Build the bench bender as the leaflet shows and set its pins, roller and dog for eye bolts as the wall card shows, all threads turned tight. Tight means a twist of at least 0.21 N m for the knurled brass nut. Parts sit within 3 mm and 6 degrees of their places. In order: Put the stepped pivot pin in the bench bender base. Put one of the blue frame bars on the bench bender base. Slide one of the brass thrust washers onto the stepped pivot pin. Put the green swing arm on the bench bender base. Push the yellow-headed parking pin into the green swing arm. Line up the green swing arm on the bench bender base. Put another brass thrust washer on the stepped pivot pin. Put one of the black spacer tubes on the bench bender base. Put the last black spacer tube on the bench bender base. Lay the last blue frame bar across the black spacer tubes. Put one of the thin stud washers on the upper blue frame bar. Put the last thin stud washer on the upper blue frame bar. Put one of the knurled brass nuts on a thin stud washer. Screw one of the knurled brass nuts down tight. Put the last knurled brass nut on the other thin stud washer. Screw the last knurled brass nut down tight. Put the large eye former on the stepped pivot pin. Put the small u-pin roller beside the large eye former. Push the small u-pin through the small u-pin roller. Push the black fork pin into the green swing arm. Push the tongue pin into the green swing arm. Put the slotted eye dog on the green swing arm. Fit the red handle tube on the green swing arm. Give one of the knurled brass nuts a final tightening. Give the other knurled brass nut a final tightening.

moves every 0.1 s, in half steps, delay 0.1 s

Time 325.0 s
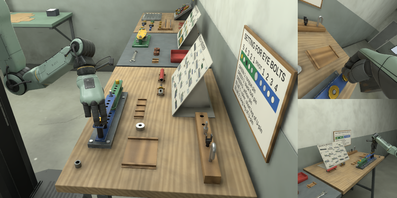C530 R450629434501600499528499404000t536562641i531570650m506569649r486551567e361611480

Rt491508496i498484494m500488494r500500502
Rt488487504i501500499m501501498r500498506
Rt488469507i502514501m501512500r500500509
Rt488465507i501514501m501515501r500498510
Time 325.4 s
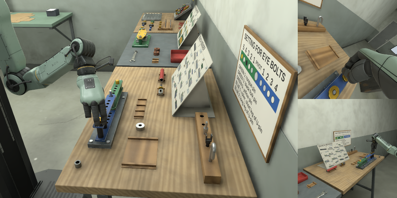C530 R450629434501600499528499404000t535561641i530571650m507571649r487550571e361611480

Rt486463506i501512500m501514501
Rt484467504m501506500r500498504
Rt488485501m501501500
Rt497501501m500499500
